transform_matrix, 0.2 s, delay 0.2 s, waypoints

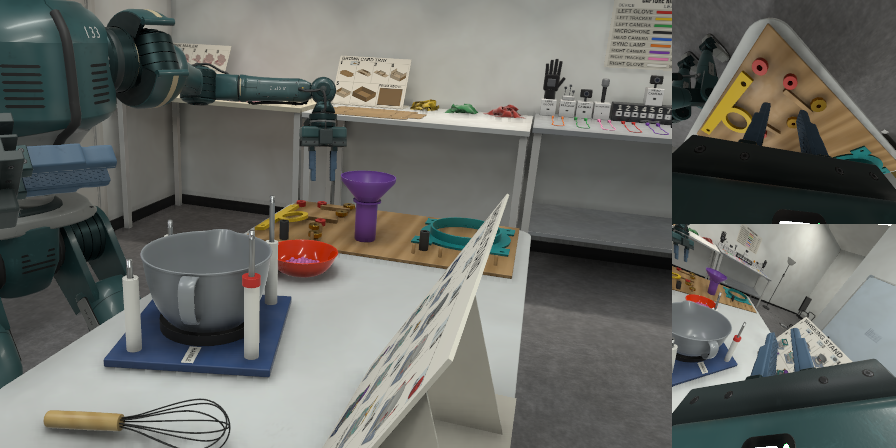R 568 -218 308, 24 97 -1, 69 -16 71, 20. L 135 657 91, 16 -14 -98, 65 76 -1, 37. Base. Camera 1096 -540 439, -58 76 -29, 79 62 4
right matrix: -0.684 0.688 0.242 0.568 0.178 -0.164 0.970 -0.218 0.708 0.707 -0.010 0.308; gripper: 0.020
left matrix: -0.746 0.648 0.157 0.135 0.631 0.762 -0.144 0.657 -0.213 -0.009 -0.977 0.091; gripper: 0.037
base: 0.000 0.000 0.000

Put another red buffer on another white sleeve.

right matrix: -0.683 0.687 0.250 0.569 0.177 -0.176 0.968 -0.218 0.709 0.705 -0.001 0.307
left matrix: -0.751 0.641 0.157 0.122 0.626 0.767 -0.140 0.669 -0.211 -0.007 -0.978 0.067
base: 0.000 0.000 -0.001
